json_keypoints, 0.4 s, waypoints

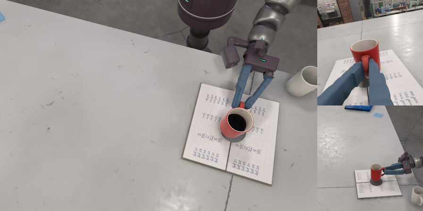R 260 571 978, 72 64 -27, 67 -74 0, 13. Camera 568 662 1573, -12 -34 -93, -89 45 -5
{"arm": {"points": [174.4, 493.7, 1010.4, 249.3, 583.3, 978.1, 271.4, 558.7, 978.1]}}

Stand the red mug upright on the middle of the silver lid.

{"arm": {"points": [156.8, 499.5, 1001.7, 228.2, 591.8, 970.5, 247.4, 573.0, 970.4]}}
